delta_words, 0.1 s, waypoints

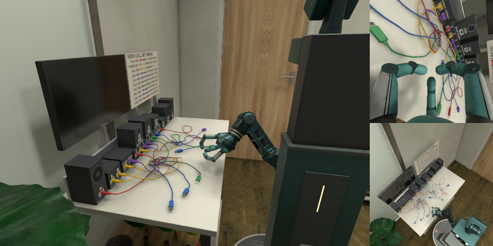R 77 457 846, -82 51 25, -2 -47 88, 21, tips 0 -18 136, 16 9 137, -16 9 136. Base. Camera 535, 0 35 94, 100 1 0

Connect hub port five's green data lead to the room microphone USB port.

R left 5 near 25 tipnear 23 cw 5 tipright 7 close 1i500500500m500500501 B501500500
